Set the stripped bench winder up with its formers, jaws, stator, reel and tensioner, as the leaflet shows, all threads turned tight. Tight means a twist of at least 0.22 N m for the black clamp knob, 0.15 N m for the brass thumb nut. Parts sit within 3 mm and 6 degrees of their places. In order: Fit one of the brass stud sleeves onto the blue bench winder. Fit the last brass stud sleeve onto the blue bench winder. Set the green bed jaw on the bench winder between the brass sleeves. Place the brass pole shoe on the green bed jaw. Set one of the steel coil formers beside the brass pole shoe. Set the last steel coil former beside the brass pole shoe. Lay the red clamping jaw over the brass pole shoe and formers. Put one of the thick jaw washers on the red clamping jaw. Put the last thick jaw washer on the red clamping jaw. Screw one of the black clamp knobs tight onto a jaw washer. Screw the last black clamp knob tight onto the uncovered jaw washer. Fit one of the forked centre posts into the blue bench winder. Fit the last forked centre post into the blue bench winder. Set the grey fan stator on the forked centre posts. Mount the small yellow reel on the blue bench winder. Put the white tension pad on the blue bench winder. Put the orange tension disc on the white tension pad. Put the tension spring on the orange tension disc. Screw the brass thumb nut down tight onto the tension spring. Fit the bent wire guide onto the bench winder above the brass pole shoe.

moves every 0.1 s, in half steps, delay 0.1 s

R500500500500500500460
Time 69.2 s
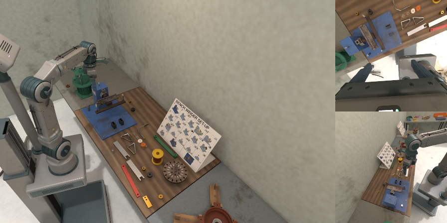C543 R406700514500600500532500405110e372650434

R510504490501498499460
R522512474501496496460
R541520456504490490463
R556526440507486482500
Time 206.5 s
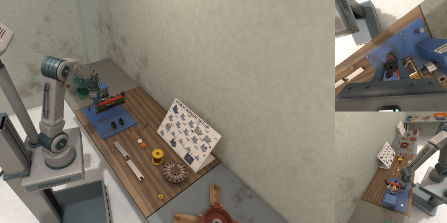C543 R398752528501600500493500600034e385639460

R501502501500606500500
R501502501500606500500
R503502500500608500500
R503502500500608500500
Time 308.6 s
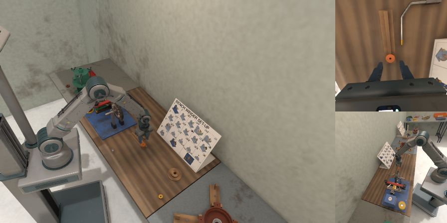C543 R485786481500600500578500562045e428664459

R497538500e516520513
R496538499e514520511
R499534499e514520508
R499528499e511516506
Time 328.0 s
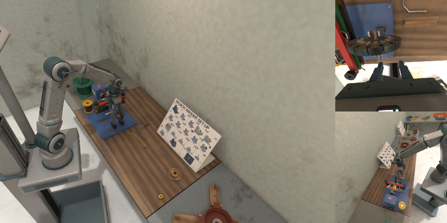C543 R432748505487599489565501424043e386642462

R572528397503496494500
R574528399504496496500
R575528400504496496500e537508491
R575530400501496496500
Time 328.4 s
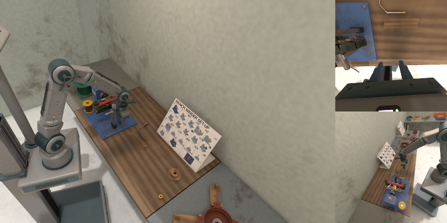C543 R448754484490599492567500426043e393642457

R575530400501494496500
R577530399504494496500
R577530399504496496500
R574530399503496494500
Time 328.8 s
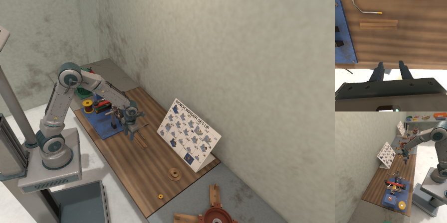C543 R464761462493600494570501429043e403645455

R572530400503496494500
R572530400504496496500
R574532399503496497500
R571532399501496496500
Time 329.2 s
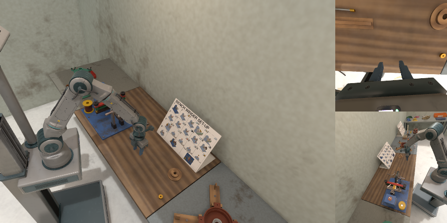C543 R480767441496600496572501431043e417650448

R571532399501496496500e565544457
R571534399504496496500e563548453
R571536399504496496500
R570536397
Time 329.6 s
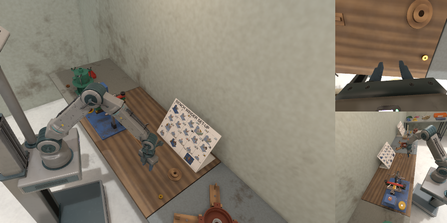C543 R496774419498600498574500433043e432660439

R567536400500498497500
R563536410501498499500
R553534423
R536534446500500497500
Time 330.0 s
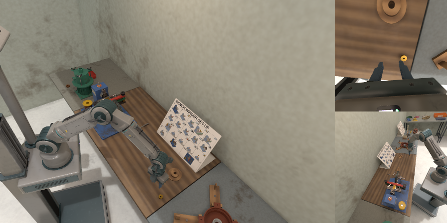C543 R510782398499600500576501435043e444673426

R519532471
R508520491
hold
hold
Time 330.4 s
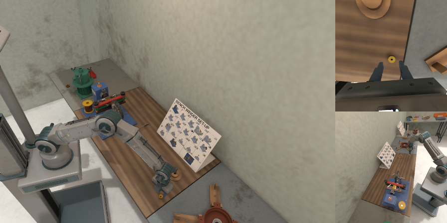C543 R516788390500600500576500435043e449681420

R499500501
R499502501
R499514499
R500528497
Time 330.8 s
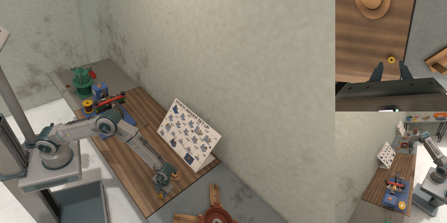C543 R516789391500600500576500435043e449681420

R500538497
R500540497
R499534499
R500526500
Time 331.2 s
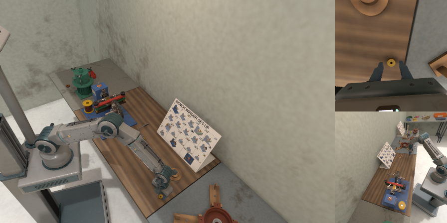C543 R516796390500600500576500435043e451685419

R500516500
R500508500
hold
hold
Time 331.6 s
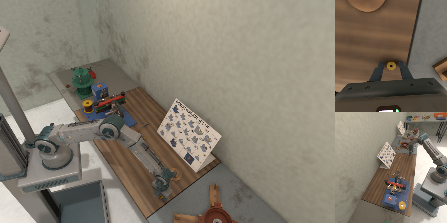C543 R516800390500600500576500435043e452688419

R499500501500500500460
R500500500500500500460
R500500500500500500472
hold
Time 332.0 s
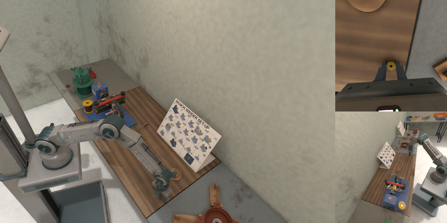C543 R516800390500600500576500435024e452688419

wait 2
R499478501
R496458507
R485450524500496500500e480460526
R471454547500488500500
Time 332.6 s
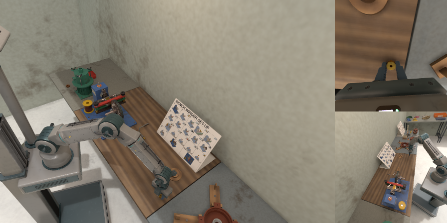C543 R515796390500600500576500435024e450685419

R457450573500478500500
R447444588500468500500
R440442595500462503500
R439444597500456503500
